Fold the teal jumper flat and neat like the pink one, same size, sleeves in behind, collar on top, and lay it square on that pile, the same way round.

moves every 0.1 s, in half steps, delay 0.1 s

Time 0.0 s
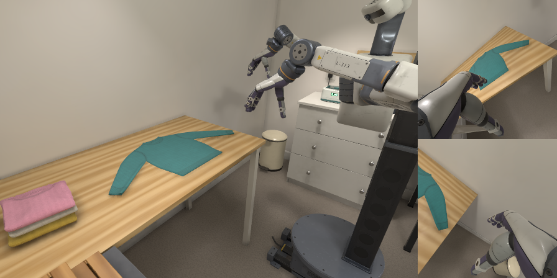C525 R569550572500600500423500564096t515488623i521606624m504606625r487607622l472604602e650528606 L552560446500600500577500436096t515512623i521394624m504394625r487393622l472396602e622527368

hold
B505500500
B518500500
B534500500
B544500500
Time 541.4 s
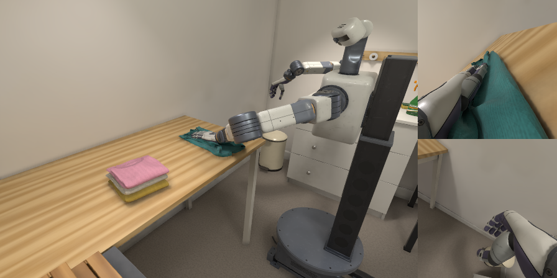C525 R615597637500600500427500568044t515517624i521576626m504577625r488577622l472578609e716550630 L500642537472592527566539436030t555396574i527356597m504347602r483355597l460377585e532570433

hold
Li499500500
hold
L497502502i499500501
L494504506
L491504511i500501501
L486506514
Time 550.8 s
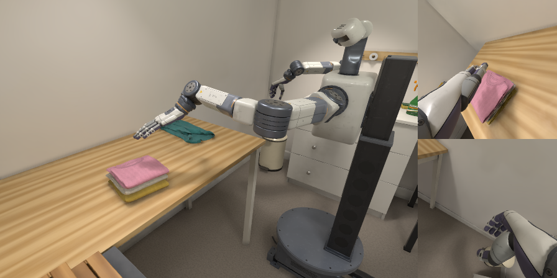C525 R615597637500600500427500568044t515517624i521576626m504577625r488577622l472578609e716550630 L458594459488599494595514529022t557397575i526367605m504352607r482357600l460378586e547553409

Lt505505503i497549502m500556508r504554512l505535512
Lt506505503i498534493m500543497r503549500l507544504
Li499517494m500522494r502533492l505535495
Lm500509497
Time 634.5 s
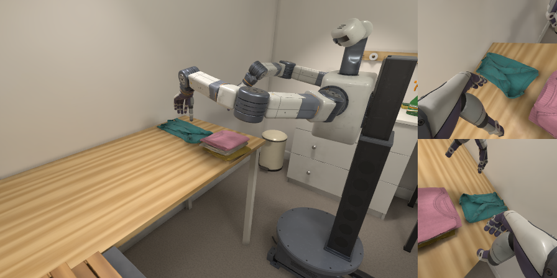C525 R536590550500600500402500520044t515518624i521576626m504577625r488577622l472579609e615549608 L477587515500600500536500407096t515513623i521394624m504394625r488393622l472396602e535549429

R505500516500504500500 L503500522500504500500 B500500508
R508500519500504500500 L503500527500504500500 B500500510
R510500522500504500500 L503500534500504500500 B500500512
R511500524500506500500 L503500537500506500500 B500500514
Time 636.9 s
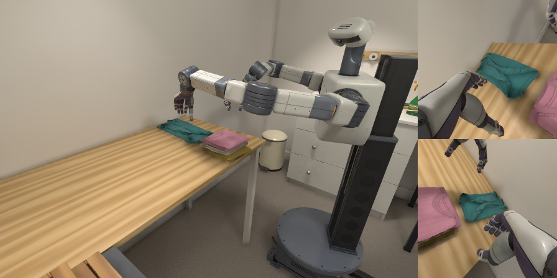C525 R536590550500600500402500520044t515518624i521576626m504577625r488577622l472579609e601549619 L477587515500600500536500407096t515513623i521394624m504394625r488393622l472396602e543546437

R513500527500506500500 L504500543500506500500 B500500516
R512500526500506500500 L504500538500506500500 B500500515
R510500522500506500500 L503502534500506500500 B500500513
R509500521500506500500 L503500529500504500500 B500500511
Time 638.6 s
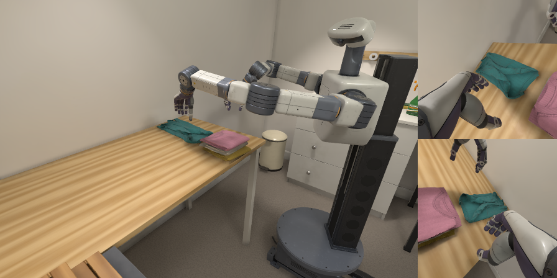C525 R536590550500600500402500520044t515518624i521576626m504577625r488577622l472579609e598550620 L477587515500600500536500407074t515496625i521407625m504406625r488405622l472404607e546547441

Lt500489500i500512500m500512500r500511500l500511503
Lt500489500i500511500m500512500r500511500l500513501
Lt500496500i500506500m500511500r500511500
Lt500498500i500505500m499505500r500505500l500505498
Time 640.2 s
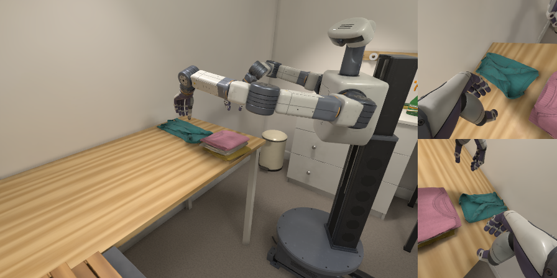C525 R535590550500600500402500519042t515518624i521575626m504576625r488576622l472579609e598550620 L477588516500600500535500406042t515481625i521425625m504425625r488423622l473422609e546548442

R459514508 L498522516500510500500
R455520508500498500500 L499528517500512500500
R452524508 L501532516500514500500
R454528507500498500500 L501536516500514500500
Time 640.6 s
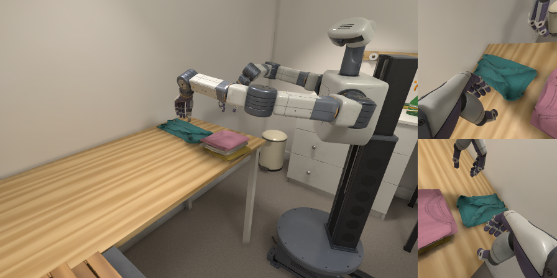C525 R526594552500600500402500518042t515518624i521575626m504576625r488576622l472578609e595553618 L477593519500600499528499404042t515481625i521425625m504425625r488423622l473422609e545552447

R457530504501496502500 L499536517500514500500
R462532501 L500538514500516500500
R466532499500498500500 L503538512500516500500
R472536494500498500500 L502538511501512502500
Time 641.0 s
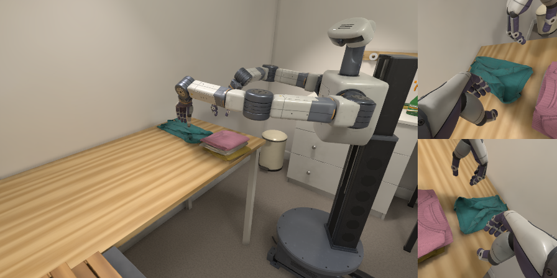C525 R517600553500600500401500516042t515518624i521575626m504576625r488576622l472578609e592556615 L477601522500600499516499401042t515481625i521425625m504425625r488423622l473422609e545557453

R478538493 L503540508500508500500
R481542493 L502542506500506500500
R483546492 L503544508500506500500
R486546493 L503542505500504500500
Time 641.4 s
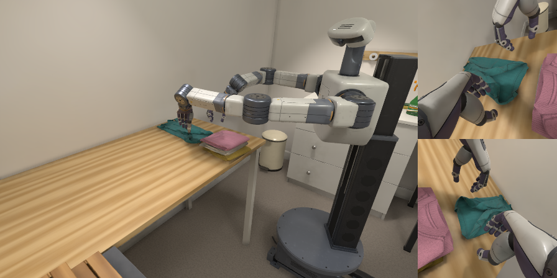C525 R513609551500600500401500515042t515518624i521575626m504576625r488576622l472578609e590561612 L478610524500600500510500401042t515481625i521425625m504425625r488423622l473422609e545563457

R488544493 L502540503500504500500
R491536494 L501532502
R494530494 L501526502500502500500
R498518497 L500514500
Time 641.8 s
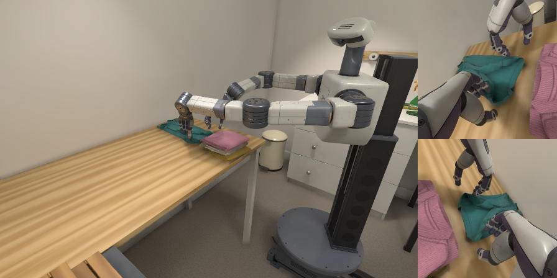C525 R510618550500600500401500515042t515518624i521575626m504576625r488576622l472578609e588565610 L478618525500600500508500400042t515481625i521425625m504425625r488423622l473422609e546567458

R499508498 L500506500
hold
hold
hold
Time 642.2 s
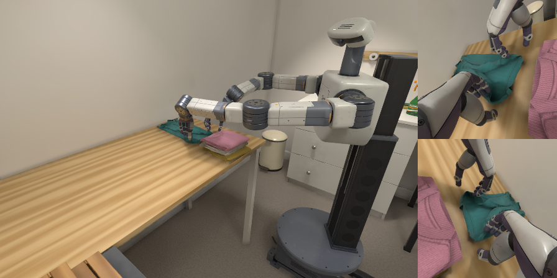C525 R510620549500600500401500515042t515518624i521575626m504576625r488576622l472578609e588565610 L478620525500600500507500400042t515481625i521425625m504425625r488423622l473422609e546567459

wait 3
R499508498 L501508497
R498516497 L499516496e501502497
R499514498 L499514496
hold
R500500500
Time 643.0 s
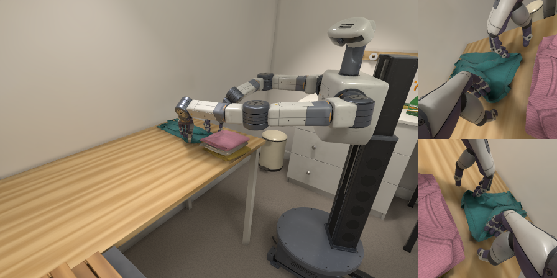C525 R510622549500600500401500515042t515518624i521575626m504576625r488576622l472578609e588566610 L478622524500600500507500400042t515481625i521425625m504425625r488423622l473422609e546568458

R502500499498498501500
R500500500
R500500500500500500500
hold
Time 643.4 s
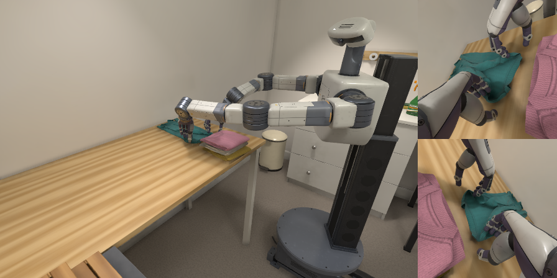C525 R510622549500600499401500514042t515518624i521575626m504576625r488576622l472578609e588567610 L478622524500600500507500400042t515481625i521425625m504425625r488423622l473422609e546568458

hold
L500502500
R498510501 L501510502
R498520501 L501520502
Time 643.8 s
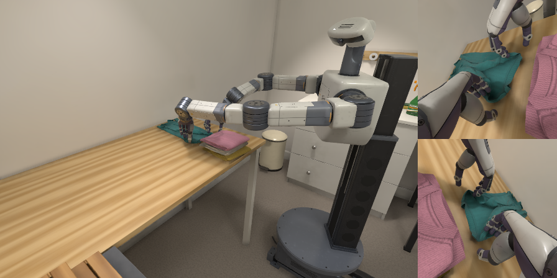C525 R510623549500600500401500515042t515518624i521575626m504576625r488576622l472578609e588567610 L478623524500600500507500400042t515481625i521425625m504425625r488423622l473422609e546568458

R500524500 L500524500
R500520500 L497522499
R500516500 L500516500
L500514500
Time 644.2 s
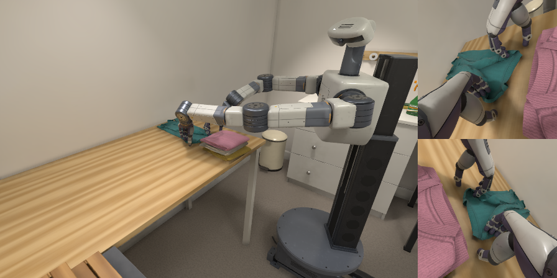C525 R509626549499600500401499515042t515518624i521575625m504575625r488576622l472578609e588569609 L478626525500600500507500400041t515481625i521425625m504425625r488423622l473422609e546570459

hold
L499510498m501499501
Lm501498501
R500508500
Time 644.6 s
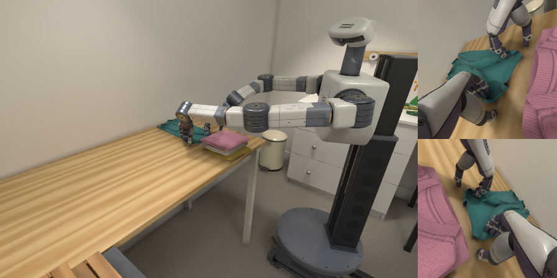C525 R509626549499600500401499515042t515518624i521575625m504575625r488576622l472578609e588569609 L478626525499600501507501400041t515481625i521425625m504425625r488423622l473422609e546571459

hold
L501510497499502498500i500499500
Rm500500501
L500510500m500498502
Rm501500501
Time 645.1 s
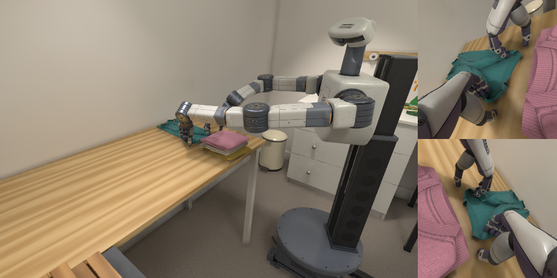C525 R509626549499600500401499515042t515518624i521575625m504575625r488576622l472578609e588569609 L478626525500600501507501400042t515481625i521425625m504425625r488423622l473422609e546571460

hold
Li500499501
Rt500502500i500498500m500498501r500497500l500497500 Lt500497500i500501501m500501501r500503500l500503500
Rt500505500i500495500m500495500r500495500l500494500 Lt500494499i500505500m500504500r500506500l500506500
Ri500495500m500495500r500495500l500494500 Lt500494500i500506500m500505500
Rt500505500i500495500m500494500r500495500l500495500 L501510497t500495500i500507500m500505500r500506500l500505500
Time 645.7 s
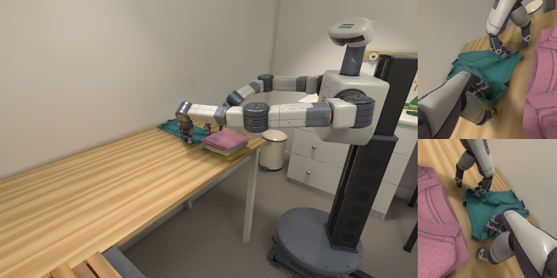C525 R509626549499600500401499515035t515522624i521572626m504572625r488572622l472573609e588569609 L478626525500600501506501400034t515477624i521428626m504428625r488429622l473427609e546571460

Rt500504500i500495500m500495500r500495500l500495500 Lt500496500i500506499m500504500r500506500l500505500
Rt500504500i500495500m500495500r500495500l500495500 Lt500496500i500507500m500504501r500506500l500505500
Rt500504500i500494500m500495500r500495500l500495500 Lt500496500i500506500m500504501r500506500l500505500
Rt499504500i500494500m500495500r500495500l500495500 Lt500496500i500506500m500504501r500506500l500505500
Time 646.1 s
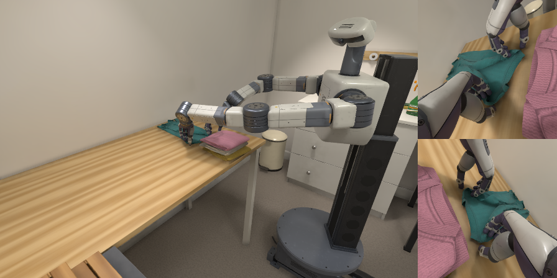C525 R509626549499600500401499515025t516527625i521567626m504566625r488566622l472567609e588569609 L478626525500600501506501400023t515472624i521434626m504434625r488436622l473433609e546571460

Rt499505500i500494500m500495500r500495500l500495500 Lt500496500i500508499m500505500r500506500l500505500
Rt500505500i500493500m500495500r500495500l500495500 Lt500496500i500507499m500505500r500506499l500505500
Rt500505500i500493500m500495500r500495500l501495500 L498508497t500495500i500507499m500504500r500506499l500505500
Rt500505500i500492499m500495500r500495500l501495500 Lt500495500i500506500m500504501r500506500l500505500
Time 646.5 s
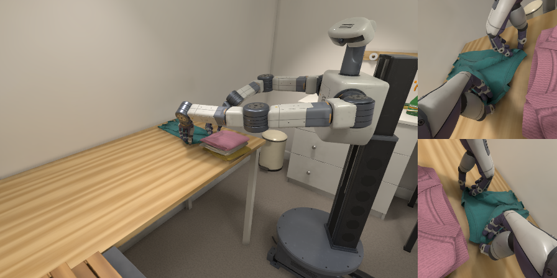C525 R509626549499600500401499515014t515532625i521561626m504561625r488559622l472561609e588569609 L478626525500600501506501400012t515467625i521442625m504440625r488443621l472440609e546571460

Rt500505500i500492499m500495500r500495500l500495500 Lt500495500m500504501l500505500
Rt500505500i500492499m500495500r500495500l500495500 L501510497t500495500i500505500m500504501r500505500l500505500
Rt500506500i500493500m500495500r500494500l500495500 L499510496t500495500i500507499m500505500r500506500l500505500
Rt500506500i499492499m500494500r500494500l500495500 Lt499495500m500505500l500505500
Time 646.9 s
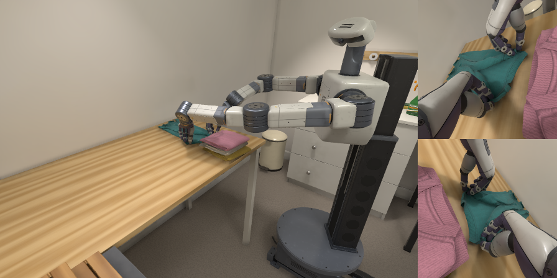C525 R509626549499600500401499515003t515537625i522555627m504556626r488553622l472554609e588569609 L478626525500600501506501400002t516462625i522447626m504444625r488450622l472446609e546571460

Rt500507500i499492498m500494500r500494500l500495500 Lt499493500i499506499m500500499l500505500
Rt500508499i499495498m500494499 L498510497t499492499i499506498m500499500
Rt500504498m500494499 Lt500493498i499503499m500501500
Rt502514495i499491497m500496498 Lt501481492i499511496m500506499
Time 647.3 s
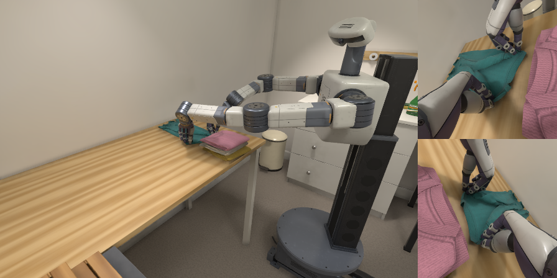C525 R509626549499600500401499515000t514538626i521552626m504551626r488547622l472550609e588569609 L478626525500600501506501400000t515460626i522447626m504445625r488453622l472451609e546571460

Rt503528488i498484494m500494496 Lt503469485i498518492m500509497
Rt505540480i498479490m501491494 Lt505463480i497522490m501510495
R501508502t506541479i499478489
Rt507540480 Lm501509496
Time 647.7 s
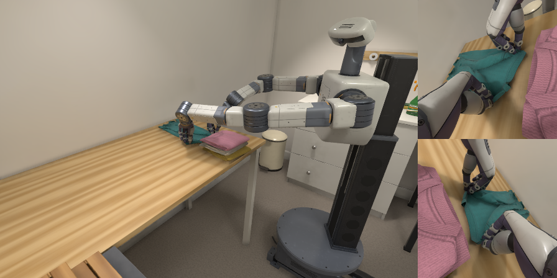C525 R510626549499600500401499515000t514540625i520552626m505549624r488547622l472549609e588569609 L478626525500600501506501400000t515457624i522447626m504447625r488453622l472451609e546571460

R500510500 Lt505466481
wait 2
R500508500
hold
Ri497476489
hold
R499510498
hold
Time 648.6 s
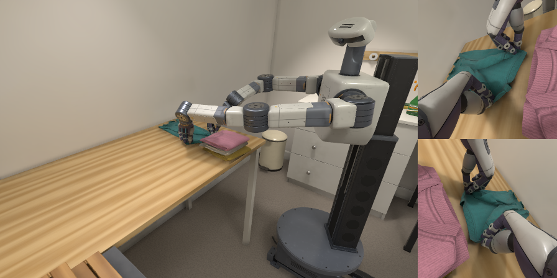C525 R509626549499600500401499515000t514540625i521552626m505548624r488547622l472549609e588569609 L478626525500600501506501400000t515455624i523447626m504447625r488453622l472451609e546571460

R500508500
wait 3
R492498496 L500500507
R487486492501500497500 L500490514497498499500
R487476492 L500482514
R494470494 L503476508
